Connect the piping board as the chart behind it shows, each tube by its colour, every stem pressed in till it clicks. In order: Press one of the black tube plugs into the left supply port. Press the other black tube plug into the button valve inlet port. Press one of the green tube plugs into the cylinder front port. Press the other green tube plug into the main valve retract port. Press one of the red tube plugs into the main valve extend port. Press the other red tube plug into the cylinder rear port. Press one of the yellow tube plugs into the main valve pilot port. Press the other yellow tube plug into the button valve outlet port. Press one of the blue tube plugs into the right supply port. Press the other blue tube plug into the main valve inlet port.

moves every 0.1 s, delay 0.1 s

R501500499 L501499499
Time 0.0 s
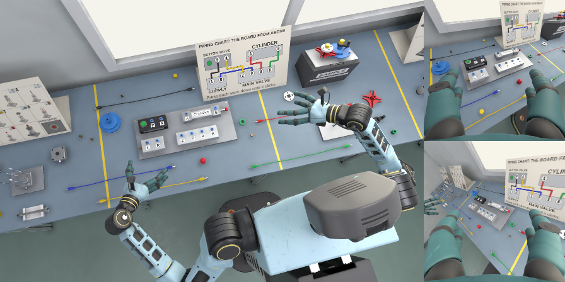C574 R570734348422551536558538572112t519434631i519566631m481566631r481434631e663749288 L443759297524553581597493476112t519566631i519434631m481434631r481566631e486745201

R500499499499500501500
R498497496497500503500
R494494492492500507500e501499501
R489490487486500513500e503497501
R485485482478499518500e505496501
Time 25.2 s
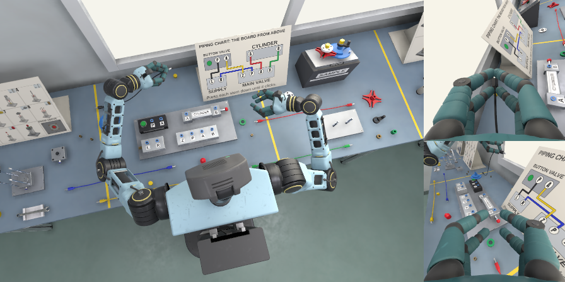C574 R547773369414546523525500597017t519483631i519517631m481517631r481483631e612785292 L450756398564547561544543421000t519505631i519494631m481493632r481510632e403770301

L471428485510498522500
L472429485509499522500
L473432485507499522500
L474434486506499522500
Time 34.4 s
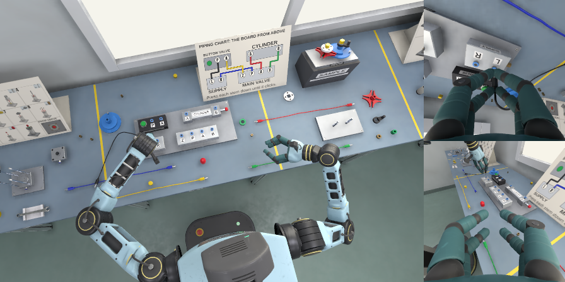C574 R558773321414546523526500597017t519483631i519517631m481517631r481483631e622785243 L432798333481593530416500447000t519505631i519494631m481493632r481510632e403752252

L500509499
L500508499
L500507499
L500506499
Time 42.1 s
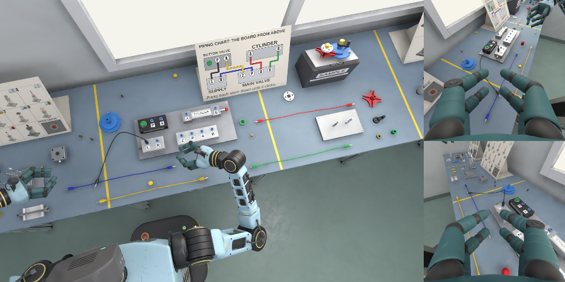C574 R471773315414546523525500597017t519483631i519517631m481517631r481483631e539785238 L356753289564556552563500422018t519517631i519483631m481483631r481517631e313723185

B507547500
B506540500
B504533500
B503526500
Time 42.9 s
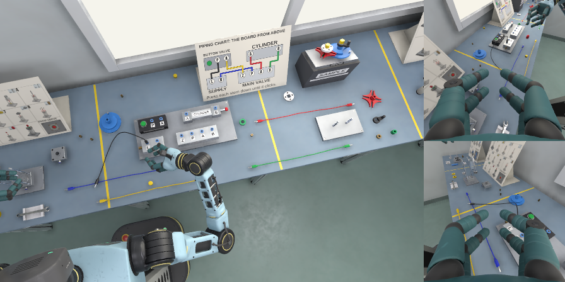C574 R444773313414546523525500597017t519483631i519517631m481517631r481483631e509785236 L329753288564556552563500422018t519517631i519483631m481483631r481517631e283723183

hold
hold
hold
hold
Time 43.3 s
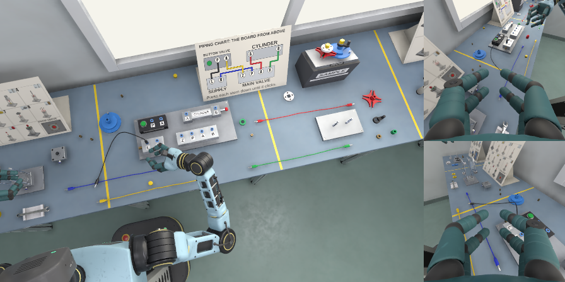C574 R445773313414546523525500597017t519483631i519517631m481517631r481483631e509785236 L330753288564556552563500422018t519517631i519483631m481483631r481517631e283723183

hold
hold
R483504495500494500500
R463508492500487500500
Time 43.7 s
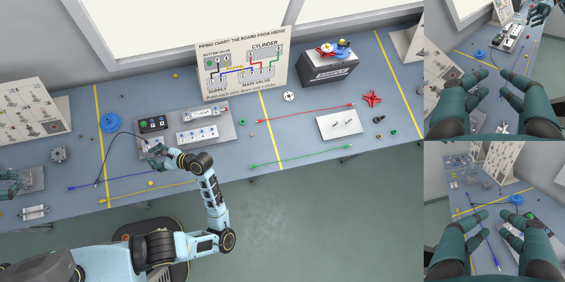C574 R445773313414546522525500597017t519483631i519517631m481517631r481483631e509785236 L330753288564556552563500422018t519517631i519483631m481483631r481517631e283723183

R448511490500481500500
R444511489500478500500
R442512488500474501500
R439513488500472501500e469506549
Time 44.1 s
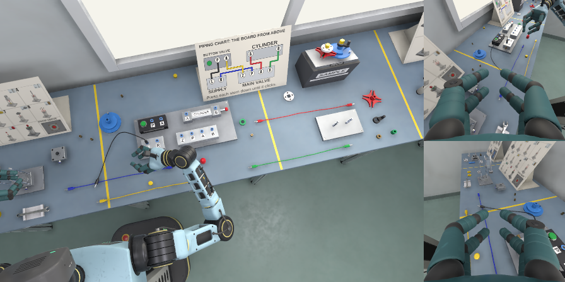C574 R426777310411546502502500600017t519483631i519517631m481517631r481483631e508785246 L330753288564556552563500422018t519517631i519483631m481483631r481517631e283723183

R436514487500469501500e455508553
R433514487500467500500e444506554
R431514486501465500500
R431514486501465500500
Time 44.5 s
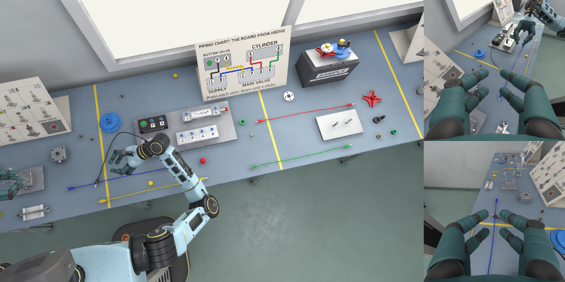C574 R400783305419545463459500591017t519483631i519517631m481517631r481483631e489787269 L330753288564556552563500422018t519517631i519483631m481483631r481517631e283723183

R434516486501467500500
R440520488501470500500
R455530491501474500500
R471539494501477500500
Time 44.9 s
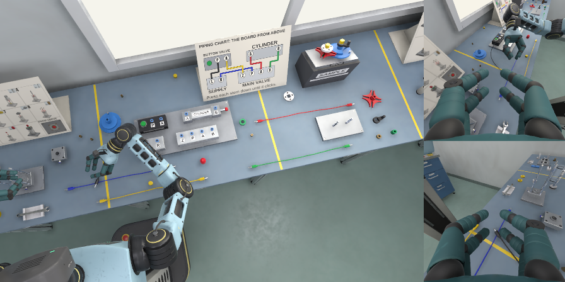C574 R379790300439545435428500569017t519483631i519517631m481517631r481483631e464783281 L330753288564556552563500422018t519517631i519483631m481483631r481517631e283722183

R486545496501481500500
R493546497501484500500
R496544495501490500500
R497539493501495500500
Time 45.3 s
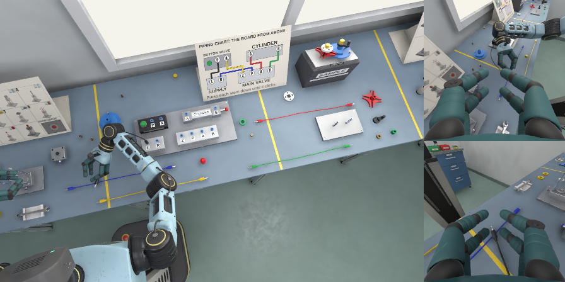C574 R375806299453544423415500552017t519483631i519517631m481517631r481483631e451779284 L330753288564556552563500422018t519517631i519483631m481483631r481517631e283722183

R499526494501498499500
R500512497
hold
hold
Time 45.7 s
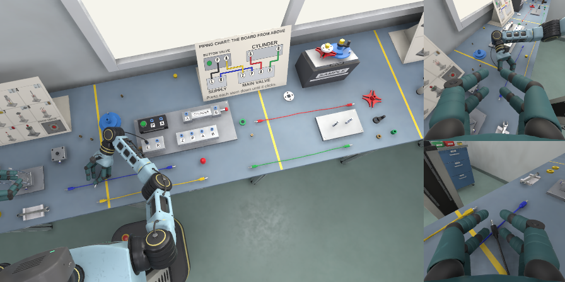C574 R374813298455545423414500550017t519483631i519517631m481517631r481483631e449779283 L330753288564556552563500422018t519517631i519483631m481483631r481517631e283723183

hold
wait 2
R501503501500499501500t500501499i500498499m500498499r500503499
R501507503t500505499i500493498m500492498r500508498
R501513503t500501500i500498500m500498500r500502500
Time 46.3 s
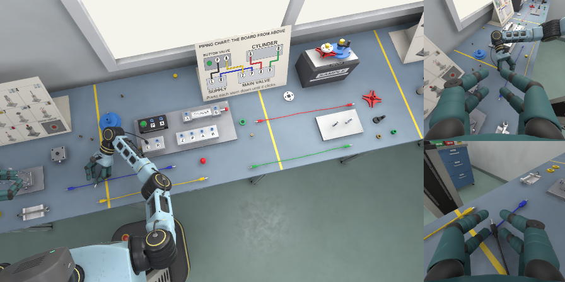C574 R374814299455545423413500550014t519485630i519515630m481515630r481486630e448779283 L330753288564556552563500422018t519517631i519483631m481483631r481517631e283723183

R501516501t500503499i500495498m500495498r500505498
R501512499t500499500i500501500m500501500r500500501
R502506499501500500500t500503500i500496499m500496499r500505499
R501501499t500499501i500501501m500501501r500499501
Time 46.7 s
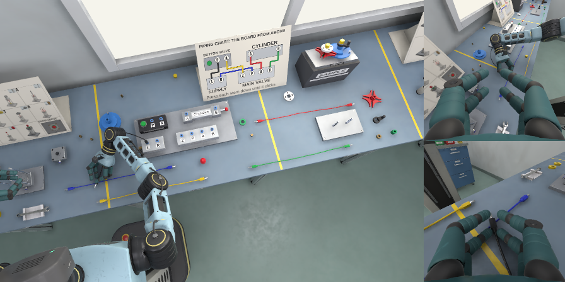C574 R375819299456545422413500550010t519486630i519512629m481512629r481489630e446778283 L330753288564556552563500422018t519517631i519483631m481483631r481517631e283722183

Rt500503499i500496499m500496499r500504498
Rt500505498i500492497m500492497r500508497
Rt500506498m500491497r500509497
Rt500501500i500497500m500496499r500505499
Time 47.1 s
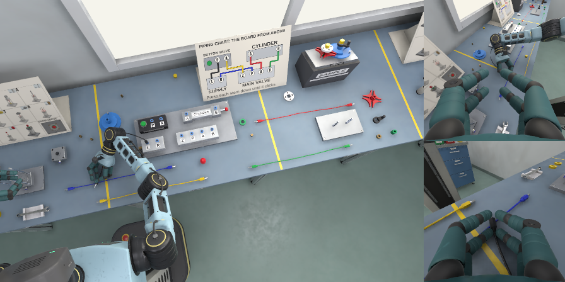C574 R375819299456545423413500550001t519490629i519507628m481509629r481491629e446778283 L330753287564556552563500422018t519517631i519483631m481483631r481517631e283723183

Rt500500501m500496499
Rr500505499
Rt500501500i500499500m500495499r500506499
Rt500502499i500498499r500506498
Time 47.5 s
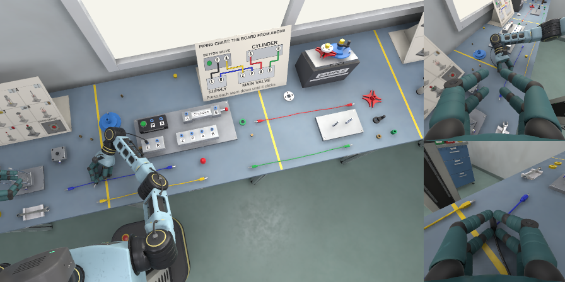C574 R375819299456545423413500550000t519491630i519506629m481509629r481491630e446778283 L330753288564556552563500422018t519517631i519483631m481483631r481517631e283723183

Rm500494498r500506498
hold
R501501499
Ri500498500r500506498
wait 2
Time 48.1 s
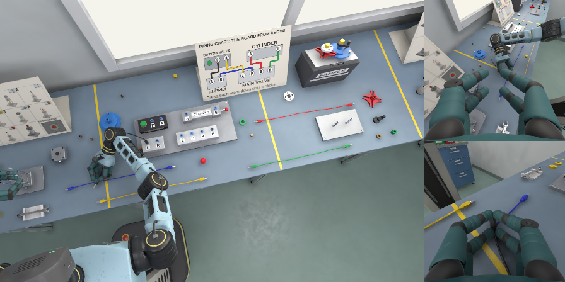C574 R375819299456545423413500550000t519491629i519505628m481509630r481491630e446778283 L330753287564556552563500422018t519517631i519483631m481483631r481517631e283723183

hold
hold
hold
hold
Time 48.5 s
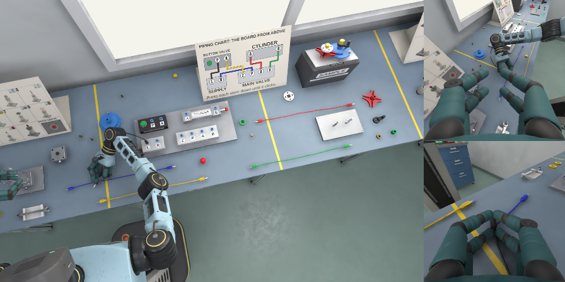C574 R375819299456545423413500550000t519491629i519505629m481509630r481491630e446778283 L330753287564556552563500422018t519517631i519483631m481483631r481517631e283723183

hold
hold
hold
hold
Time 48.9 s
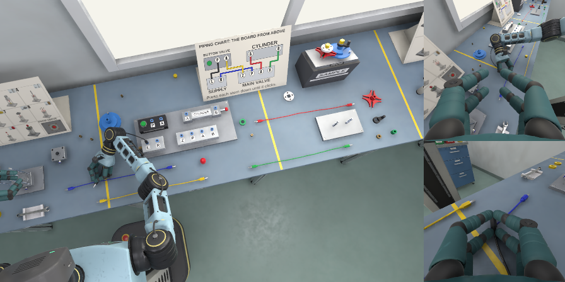C574 R375819299456545423413500550000t519491629i519505629m481509630r481491630e446778283 L330753287564556552563500422018t519517631i519483631m481483631r481517631e283723183

hold
hold
hold
hold
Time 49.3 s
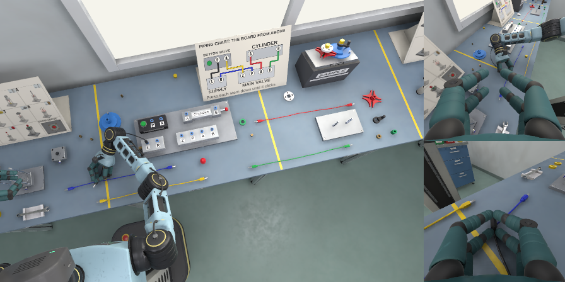C574 R375819299456545423413500550000t519491629i519505629m481509630r481491630e446778283 L330753287564556552563500422018t519517631i519483631m481483631r481517631e283723183

hold
hold
hold
Rr500506498
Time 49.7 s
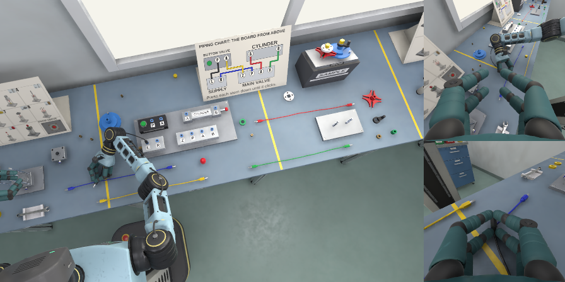C574 R375818299456545423413500550000t519491629i519505629m481509630r481491630e446778283 L330753287564556552563500422018t519517631i519483631m481483631r481517631e283723183

hold
hold
hold
hold
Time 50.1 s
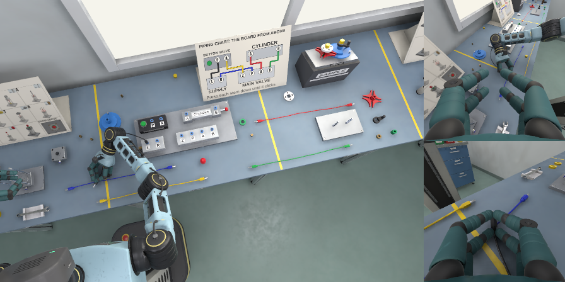C574 R375819299456545423413500550000t519491629i519505629m481509630r481491630e446778283 L330753287564556552563500422018t519517631i519483631m481483631r481517631e283723183

Rr500506498
hold
hold
hold
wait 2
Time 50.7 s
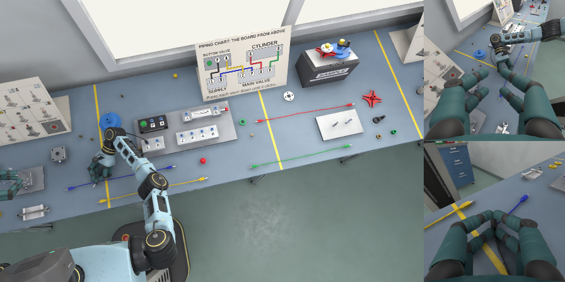C574 R375819299456545423413500550000t519491629i519505629m481509630r481491630e446778283 L330753287564556552563500422018t519517631i519483631m481483631r481517631e283723183

hold
hold
hold
hold
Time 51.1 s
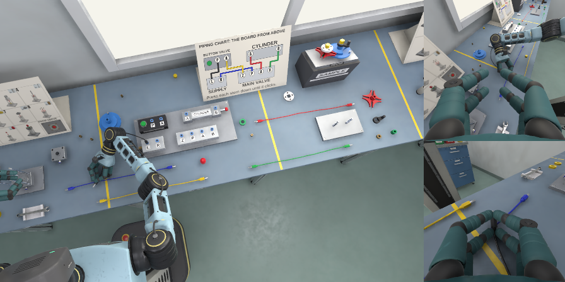C574 R375819299456545423413500550000t519491629i519505629m481509630r481491630e446778283 L330753287564556552563500422018t519517631i519483631m481483631r481517631e283723183

hold
hold
hold
hold
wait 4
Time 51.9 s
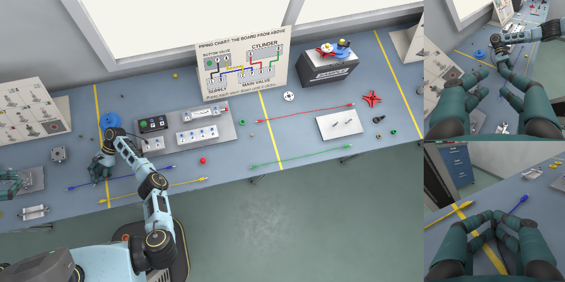C574 R375818299456545423413500550000t519491629i519505629m481509630r481492630e446778283 L330753287564556552563500422018t519517631i519483631m481483631r481517631e283723183

R501500499
R501499499
R501495499
R501489499
R501474499t500502500
R501463499
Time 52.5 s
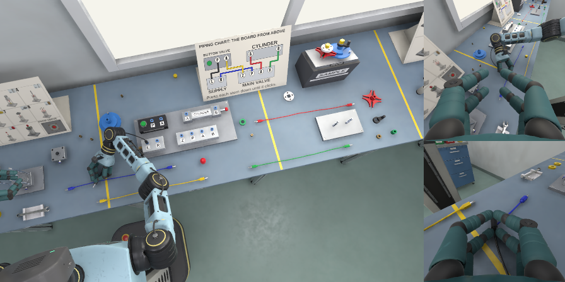C574 R374816299456545423413500550000t519491629i519505629m481510630r481492630e448778283 L330753288564556552563500422018t519517631i519483631m481483631r481517631e283723183

R501469499i500498499r500506498
Rm500493498
R501495499t500502499i500497499m500493497r500507497
hold
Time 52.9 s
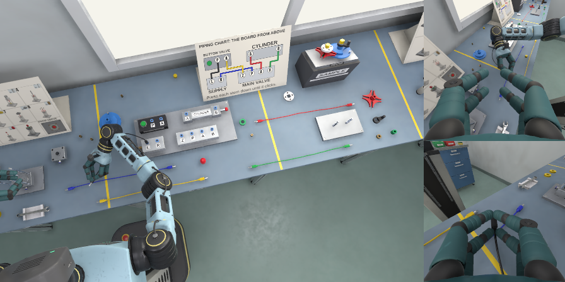C574 R374807299456546423413499550000t519492630i519505629m481510630r481492630e449778284 L330753287564556552563500422018t519517631i519483631m481483631r481517631e283723183

hold
R510483506504500504500
R519468513509501509500
R528458517515502514500
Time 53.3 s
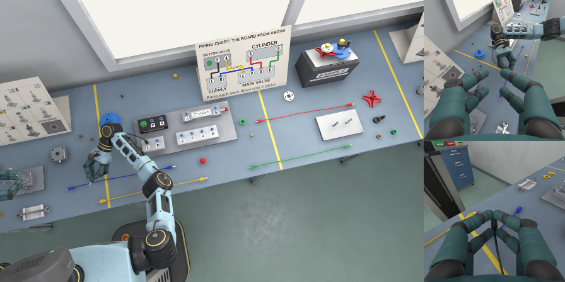C574 R377802301453547425414494550000t519492629i519505629m481510630r481492630e453778284 L329753288564556552563500422018t519517631i519483631m481483631r481517631e283723183

R534458517521503518500e545503501
R545466516527503520500
R556476514532502521500
R564487512537500519500
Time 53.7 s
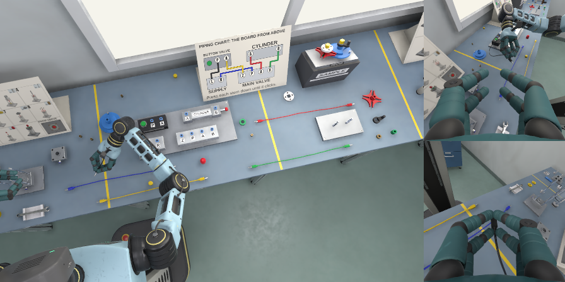C574 R391790308439556444421459546000t519492629i519505629m481510630r481492630e472781282 L330753288564556552563500422018t519517631i519483631m481483631r481517631e283722183

R566493510540499517500
R565497509541498512500
R563499509541496507500
R563499511542494502500
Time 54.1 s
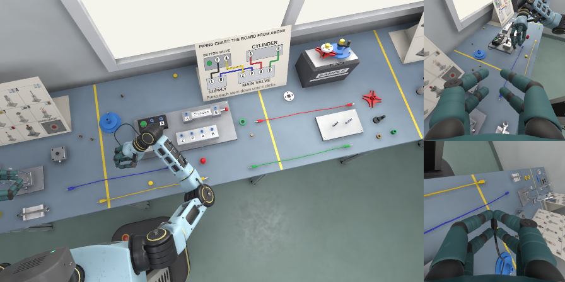C574 R414789312430566474429431516000t519492629i519505629m481509630r481492630e495782270 L330753288564556552563500422018t519517631i519483631m481483631r481517631e283722183

R564499512542493498500
R567499514542491492500
R569499515540490487500
R570497517537488483500e533477468
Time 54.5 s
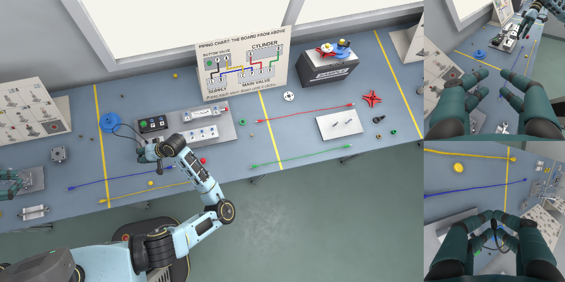C574 R434788317434575501426436480000t519492629i519505629m481509630r481492630e509777260 L330753288564556552563500422018t519517631i519483631m481483631r481517631e283723183

R569496519533487480500
R561495525527486478500
R548495532522487478500
R524496534516489481500
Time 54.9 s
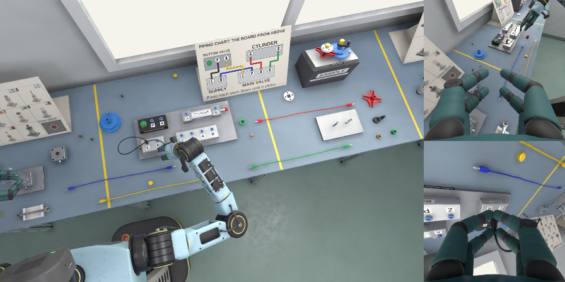C574 R458787325451584523421468448000t519492629i519505629m481509630r481492630e519769250 L330753287564556552563500422018t519517631i519483631m481483631r481517631e283723183

R501498531511492485500
R485498529508493487500
R477498529506494488500
R470498534505494490500
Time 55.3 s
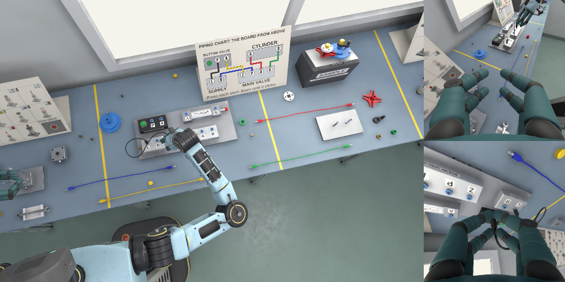C574 R457787338466589530424492436000t519492629i519505629m481509630r481492630e517764262 L330753288564556552563500422018t519517631i519483631m481483631r481517631e283723183

R463499539504495492500
R457504544503496495500
R456510545
R463518536
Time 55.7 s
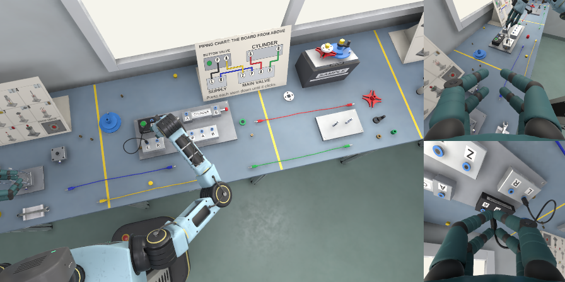C574 R446788351471591530427499432000t519492629i519505629m481509630r481492630e505767275 L330753288564556552563500422018t519517631i519483631m481483631r481517631e283723183

R475523524
R487519512
hold
hold
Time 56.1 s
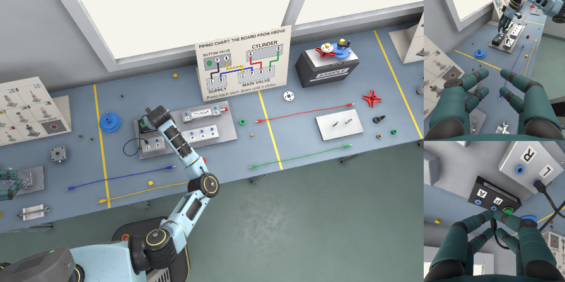C574 R437795360471591531427500432000t519492629i519505629m481509630r481492630e494769282 L330753288564556552563500422018t519517631i519483631m481483631r481517631e284722183

hold
hold
hold
hold
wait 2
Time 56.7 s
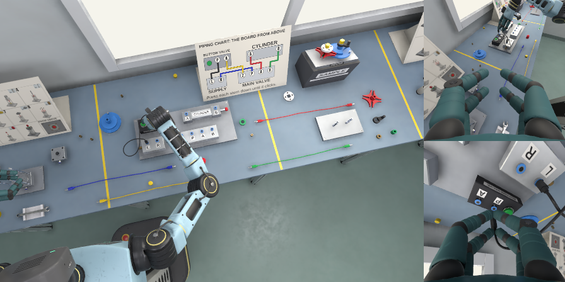C574 R437795360471590531427500432000t519492629i519505629m481509630r481492630e494769282 L330753288564556552563500422018t519517631i519483631m481483631r481517631e283722183

hold
R499508500503501512500
R499515500506501523500
R501514500506501521500
hold
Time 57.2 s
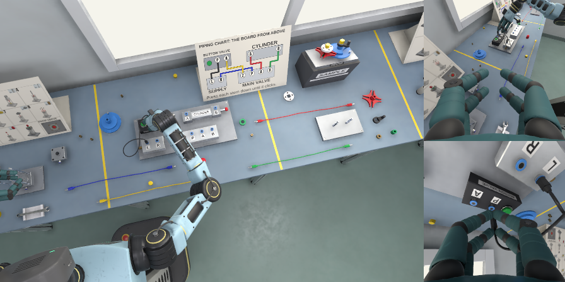C574 R437799360455582536427490432000t519492629i519505629m481509630r481492630e498774276 L330753288564556552563500422018t519517631i519483631m481483631r481517631e283723183

hold
R499500499500500501500
hold
hold
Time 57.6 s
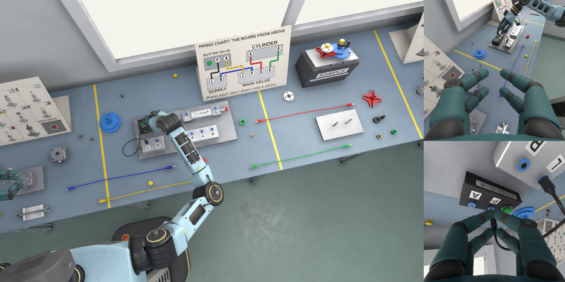C574 R436799360453580537427488432000t519492629i519505629m481509630r481492630e499774275 L330753288564556552563500422018t519517631i519483631m481483631r481517631e283723183

R501499499
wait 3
R500500499
R500503499502500500500
R500507498503500500500
R501509498
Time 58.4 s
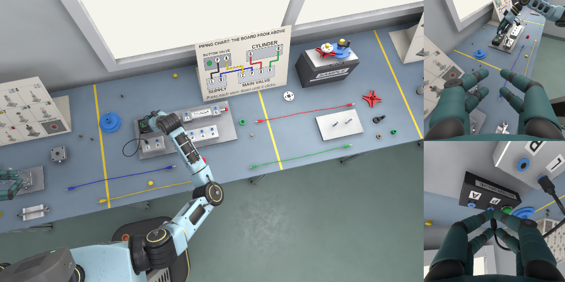C574 R436799360452580537427488432000t519492629i519505629m481509630r481492630e499774275 L330753288564556552563500422018t519517631i519483631m481483631r481517631e283723183

R501509499
R501509499
R500509499
hold
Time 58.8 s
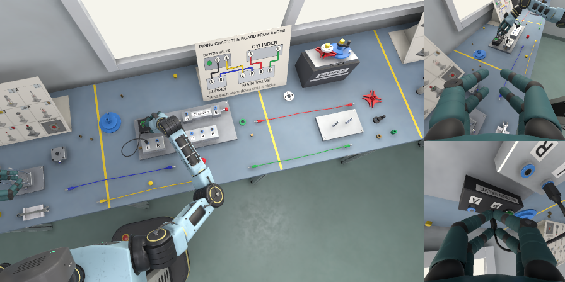C574 R436803360452579539427490432000t519492629i519505629m481509630r481492630e499776273 L330753287564556552563500422018t519517631i519483631m481483631r481517631e283722183

Rr500506498
Rr500506498
hold
hold
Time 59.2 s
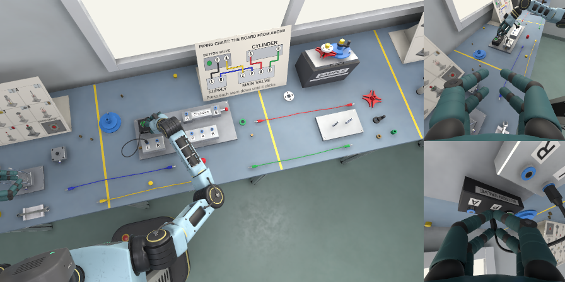C574 R436803360452579539427490432000t519492629i519505629m481510630r481493630e499776273 L330753287564556552563500422018t519517631i519483631m481483631r481517631e283723183

hold
R500498500
R501491499
R500482500
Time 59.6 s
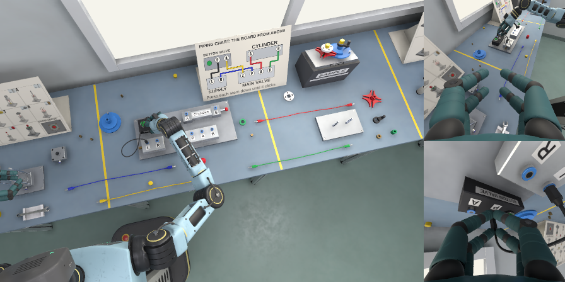C574 R437803360452579539427490432000t519492629i519505629m481510630r481492630e499776273 L330753288564556552563500422018t519517631i519483631m481483631r481517631e283723183

R500476499
R500480499
hold
R501497499
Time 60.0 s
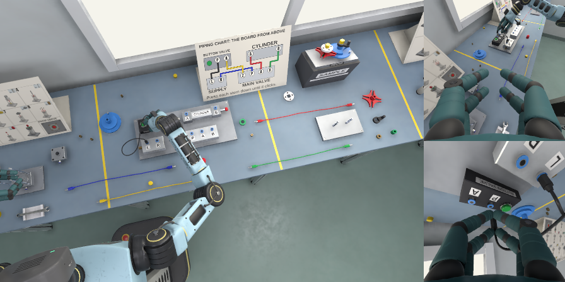C574 R436797360453579539427490432000t519492629i519505629m481509630r481492630e499774275 L330753288564556552563500422018t519517631i519483631m481483631r481517631e283723183

hold
hold
hold
hold
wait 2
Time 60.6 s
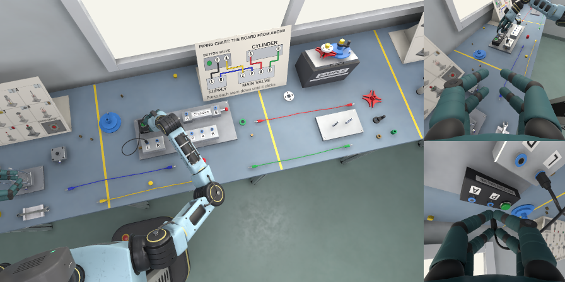C574 R436796360453579538427490432000t519492629i519505629m481509630r481492630e499774275 L330753288564556552563500422018t519517631i519483631m481483631r481517631e283723183

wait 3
R501506499498500499500
R502513499497500499500
R501515499497500499500
R501512499
R501509499
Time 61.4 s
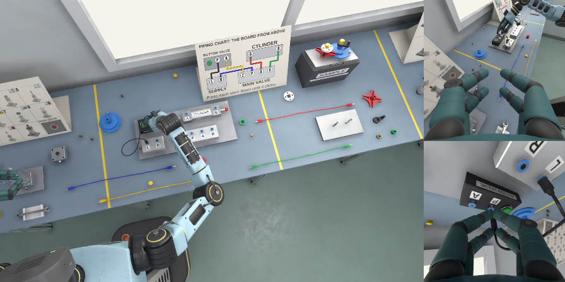C574 R437800360453581536427488432000t519492629i519505629m481509630r481492630e499774275 L330753288564556552563500422018t519517631i519483631m481483631r481517631e283723183

R500507499
R500507499
R500507499
hold
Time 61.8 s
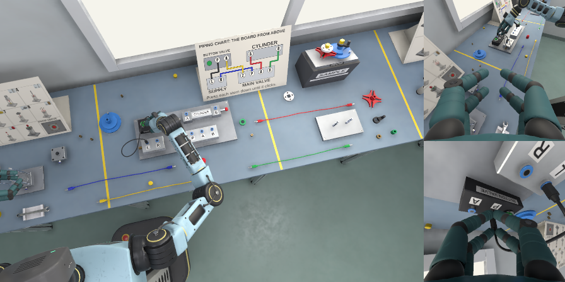C574 R437803360453581536427488432000t519492629i519505629m481509630r481493630e498775274 L330753287564556552563500422018t519517631i519483631m481483631r481517631e283722183

hold
hold
R500498500
R500491499
